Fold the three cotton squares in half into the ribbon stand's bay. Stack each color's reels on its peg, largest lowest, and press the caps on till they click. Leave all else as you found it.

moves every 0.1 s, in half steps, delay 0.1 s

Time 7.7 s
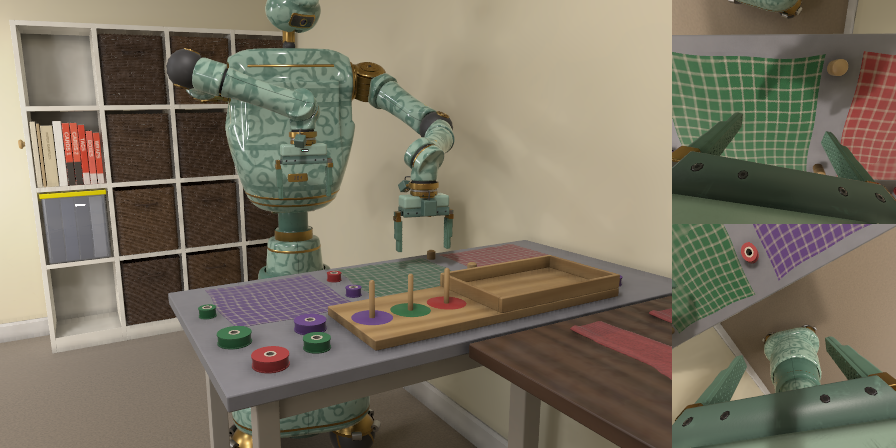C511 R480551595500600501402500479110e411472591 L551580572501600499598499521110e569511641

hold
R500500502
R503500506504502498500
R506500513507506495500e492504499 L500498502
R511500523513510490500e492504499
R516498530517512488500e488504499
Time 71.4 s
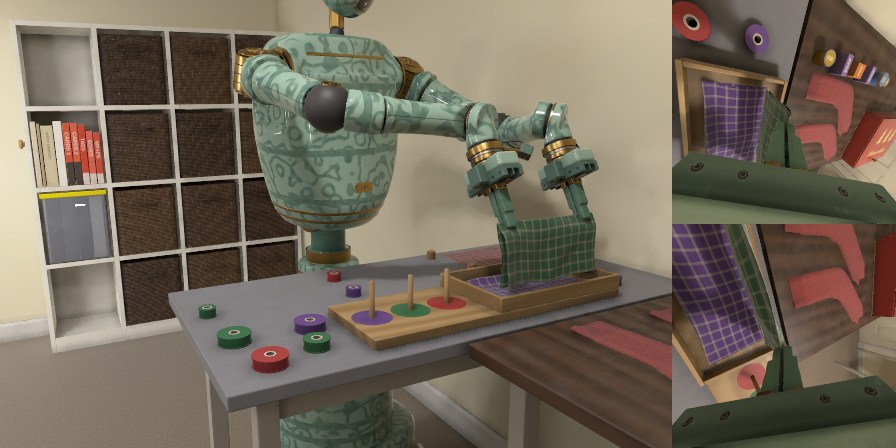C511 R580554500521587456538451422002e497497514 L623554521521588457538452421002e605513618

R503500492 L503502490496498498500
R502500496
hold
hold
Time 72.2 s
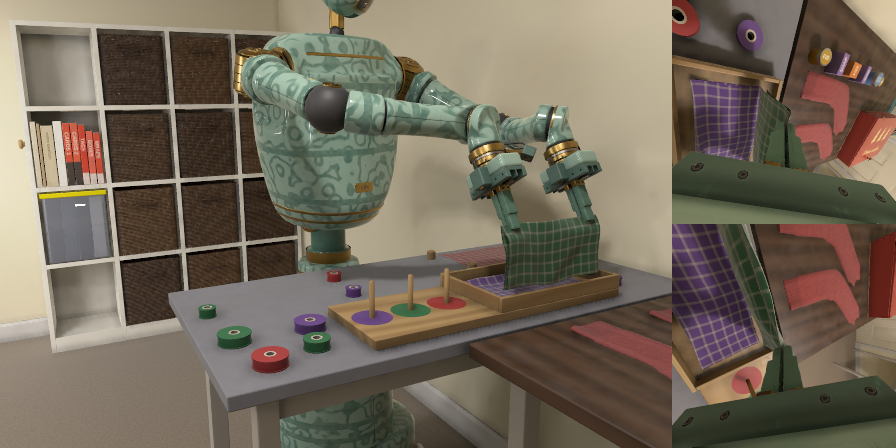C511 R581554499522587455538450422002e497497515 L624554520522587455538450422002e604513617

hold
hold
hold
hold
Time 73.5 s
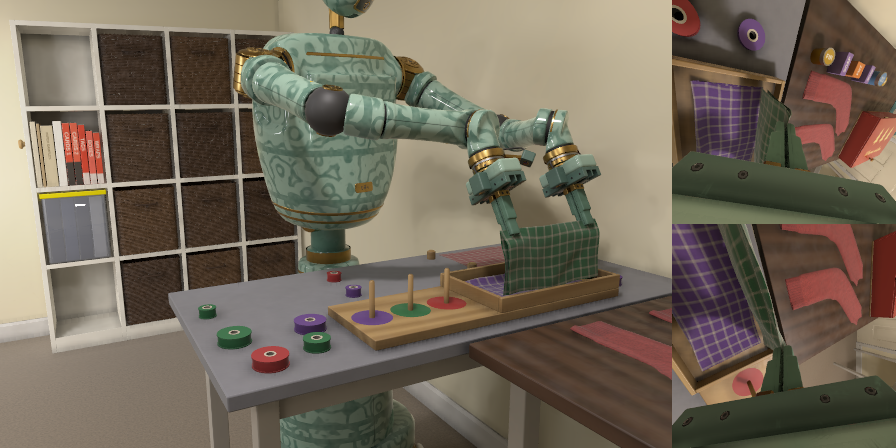C511 R581557499522587455538450422002e497498515 L624557520521587455538450422002e604514617

R493522513 L493520513500500498500
R490518521496502498500 L490516521498500496500
R487514526494500497500 L489514525494500497500
R487514528494500497500 L489514525494500497500
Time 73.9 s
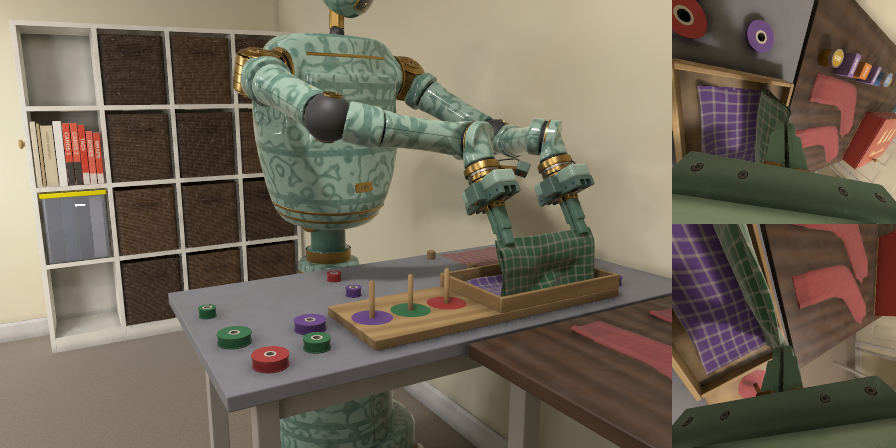C511 R579562502522585453537448423002e496501516 L622561523522586453537448423002e604517620

R487514526494500497500 L489514525494500497500
R487516526494500497500 L489516525494500497500
R487518526494500497500 L489518525494500497500
R489518523494500497500 L489518523494500497500
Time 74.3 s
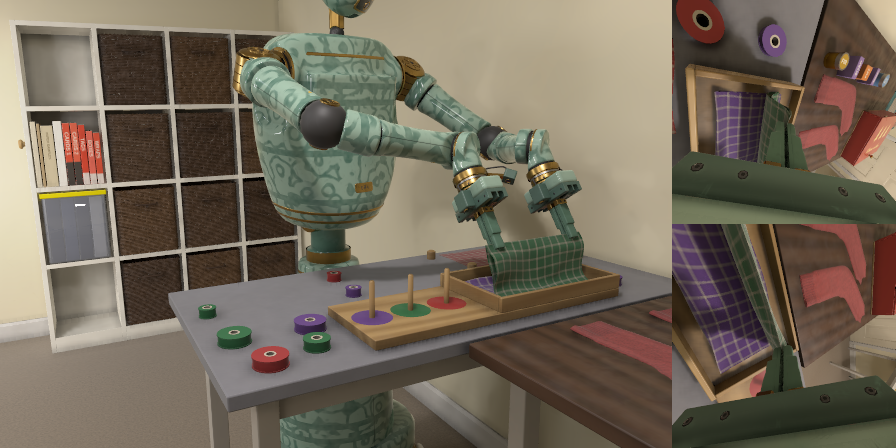C511 R576566508525582448535442426002e494505516 L619566529524582449535443426002e605523631

R489522523492500497500 L491518523491500495500
R488522522492500497500 L491520523491500495500
R490522521492500497500 L490522521492500497500
R490524521492500497500 L490524519494500497500
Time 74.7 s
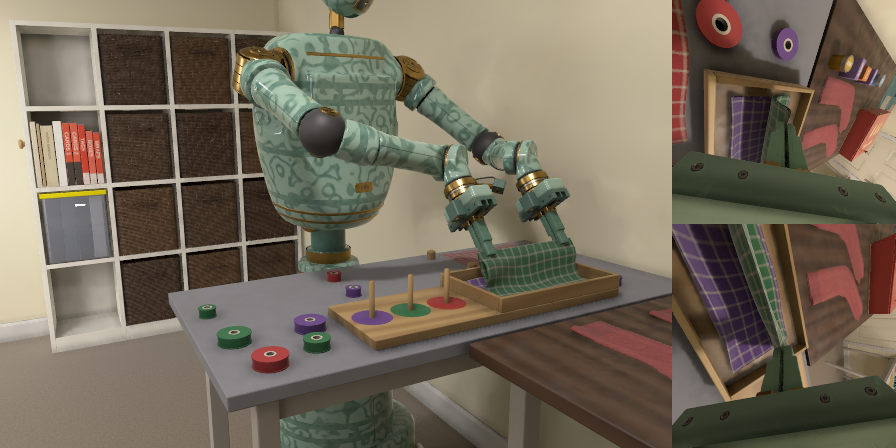C511 R574570513527578444534438429002e494509517 L617570534526579444534438429002e605526636

R490522519492500497500 L492524519493500495500
R490522517494500497500 L492522519491498495500
R492524517494500497500 L492522517494498497500
R492522515494500497500e503512510 L492522515494500497500
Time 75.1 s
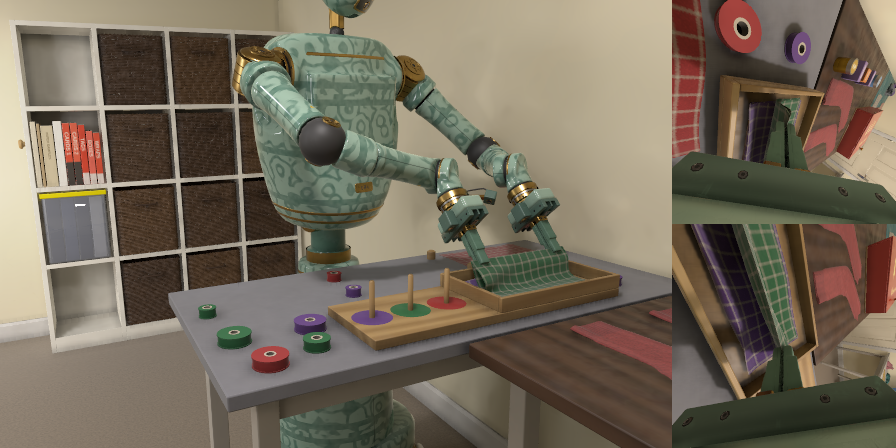C511 R572576517529575440532433433002e493513520 L615576538529574440532433433002e603529643

R491520513494500497500 L494522515
R493518513496500498500 L494520515496500498500
R493516511496500498500 L495516513496500496500
R495512509 L497510508
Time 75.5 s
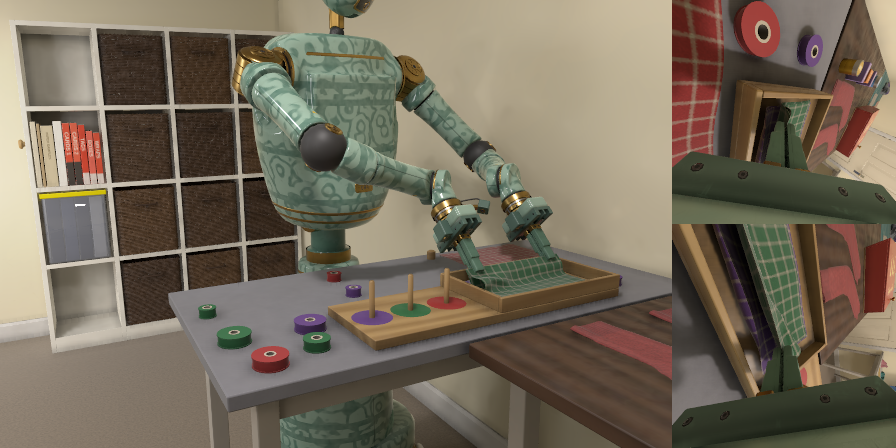C511 R570581520530571436531430436002e494517522 L614581541530571437531430436002e601533648

R496508504 L497506506
hold
L500500500
hold
hold
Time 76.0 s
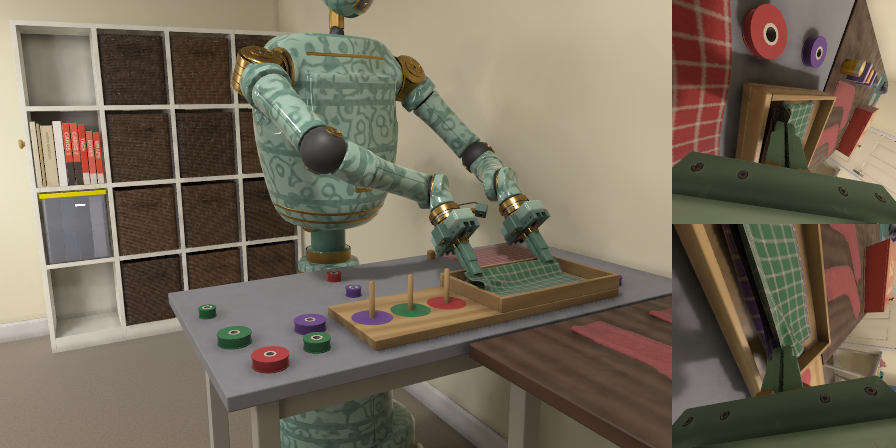C511 R570582521531571436531429436002e493517523 L614582542530571437530430436002e601533649

R498496502 L500496502
R498494504498500500500 L498494504498500500500
R496494504 L499494506
R497492506 L499492506498498498500
R497490506498502498500 L499492506
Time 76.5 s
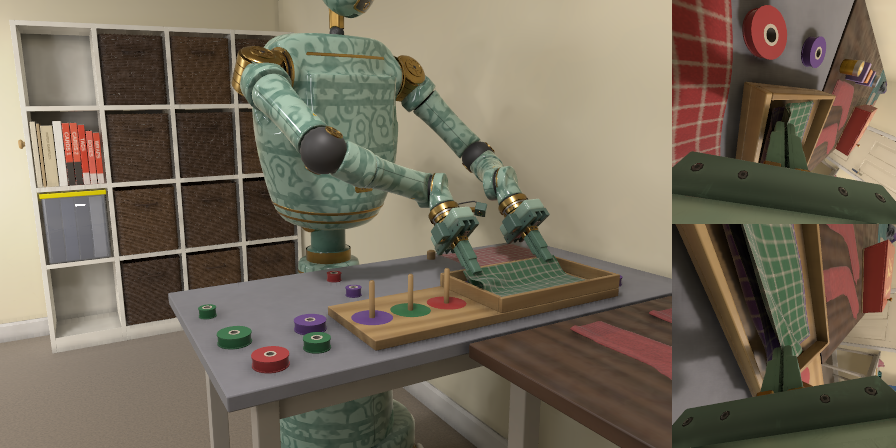C511 R570581522531570436531429437002e493517523 L613581542530571436531429436002e601533650

R496492504 L499492506498500498500
R496494504 L499494506
R498494504 L501496506
L500496504
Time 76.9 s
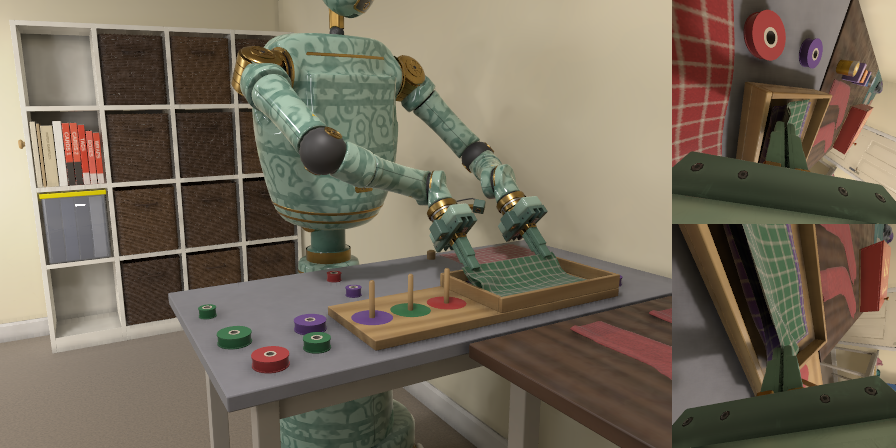C511 R569579523531570435530428437002e493518523 L613580543531569435530428437002e601533651

hold
hold
hold
R498502498 L502502498
R500504496 L502504496
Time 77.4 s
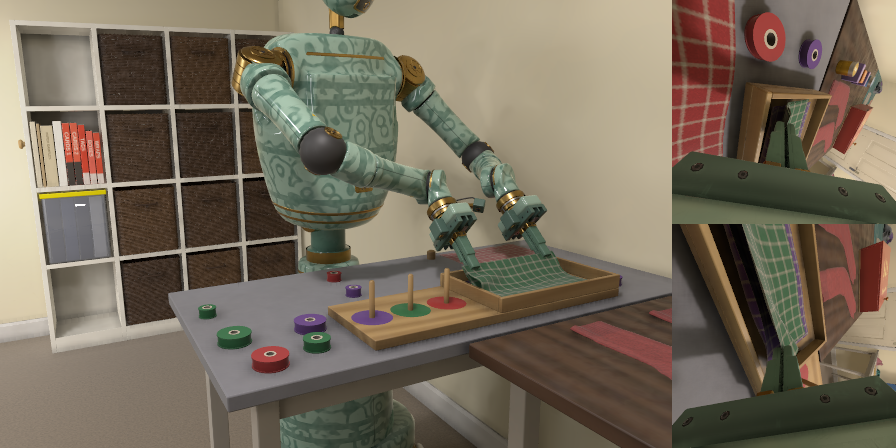C511 R569579523531570435530428437002e493518523 L613579544531569435530428437002e601533652

R501506494 L502506496
R501506492500498500500 L503506494502498500500
R501506492 L503508494
R501508492 L503508494502500500500
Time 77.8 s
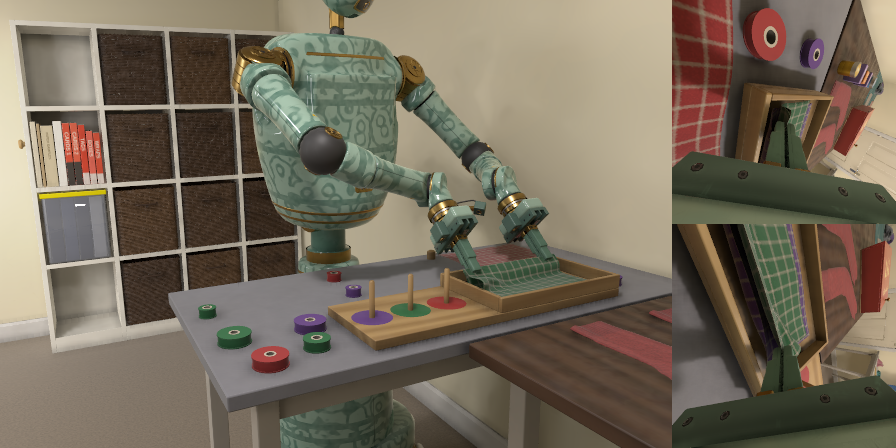C511 R570581521531570436530428437002e493518523 L614581542531570436531429437002e601533650

R501506494502500502500 L504506496
R502504496 L502504496
hold
hold
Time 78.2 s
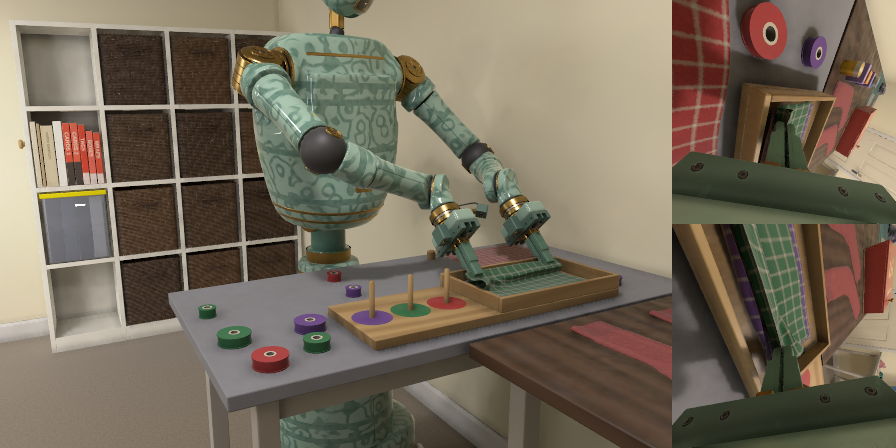C511 R571582520531571436531429437002e493517523 L614582541531570436531429437002e600533648

R498500500
hold
R498500500500500500511 L502500502500500500511
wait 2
L498498500
